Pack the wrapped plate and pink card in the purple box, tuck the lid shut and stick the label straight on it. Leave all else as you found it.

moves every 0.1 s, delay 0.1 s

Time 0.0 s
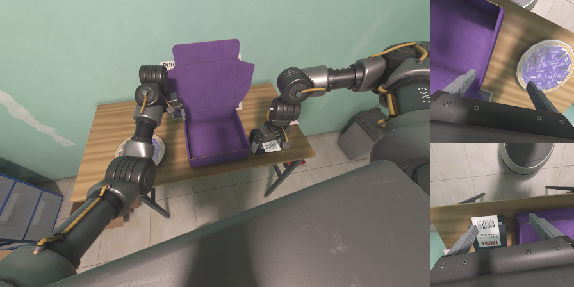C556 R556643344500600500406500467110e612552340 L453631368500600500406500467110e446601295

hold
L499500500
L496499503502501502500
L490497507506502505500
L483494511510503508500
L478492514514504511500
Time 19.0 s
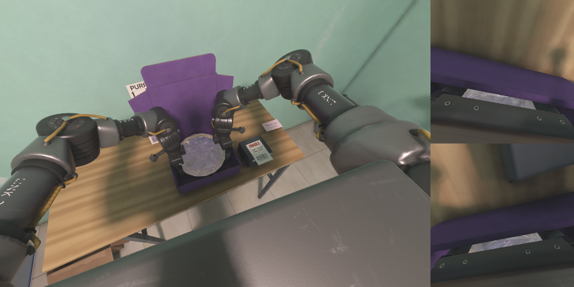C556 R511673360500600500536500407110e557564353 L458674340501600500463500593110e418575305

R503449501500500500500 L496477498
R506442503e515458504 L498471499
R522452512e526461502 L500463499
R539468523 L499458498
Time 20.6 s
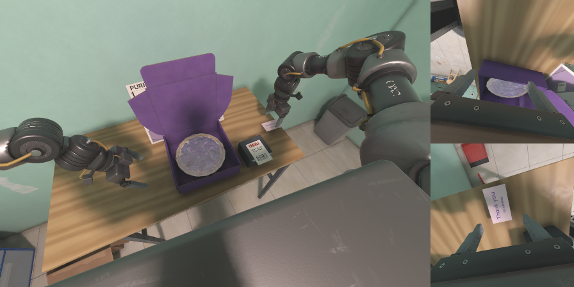C556 R577656395500600500536500407085e597552347 L434637312543589517464500593110e357561264

R501501502
hold
hold
hold
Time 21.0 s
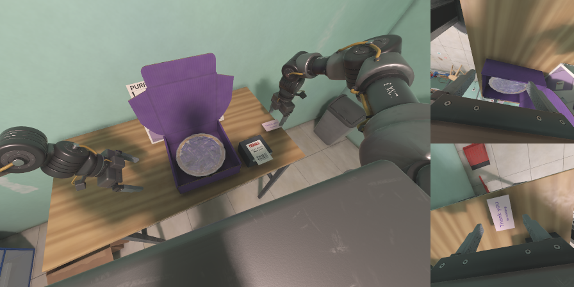C556 R580656397500600500536500407085e597553347 L432636311547586519463500593110e355561259

hold
R499498498
R499499499
hold
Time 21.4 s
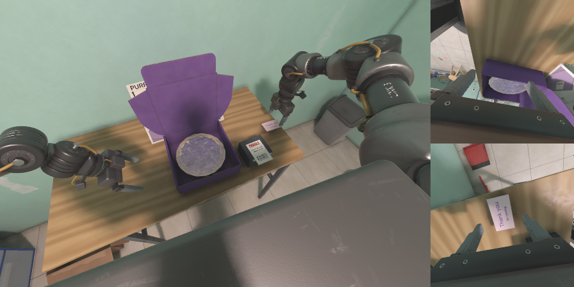C556 R580656397500600500536500407085e598553348 L433636311547586518463500593110e355561259

hold
hold
hold
R499512500
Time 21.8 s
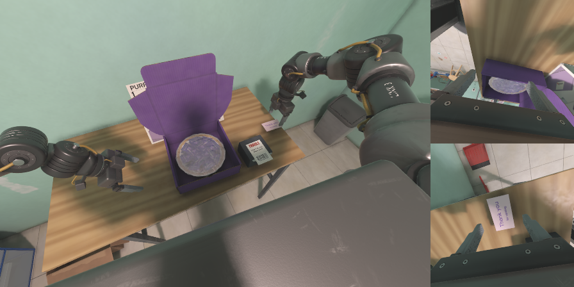C556 R580656397500600500536500407085e597553347 L432636311547587518463500593110e355561259

R499525500
R499531500
R500529501
R500523501
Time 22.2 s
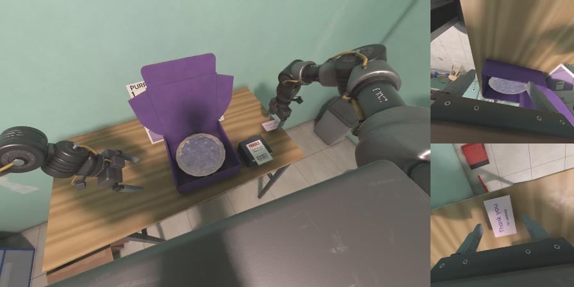C556 R580665397500600500536500407085e595559348 L432636311547587518463500593110e355561259

R500516500
R499507499
R500503499
R500500500
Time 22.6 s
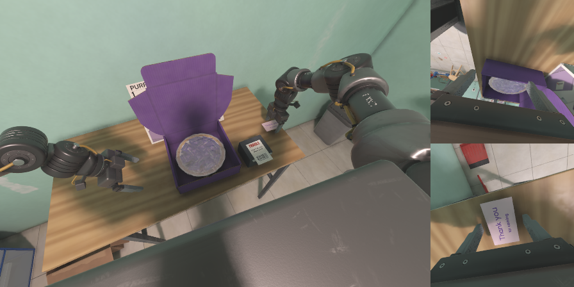C556 R580671397500600500536500407085e592564348 L432636311547587518463500593110e355561259

R500500500500500500470
hold
hold
hold
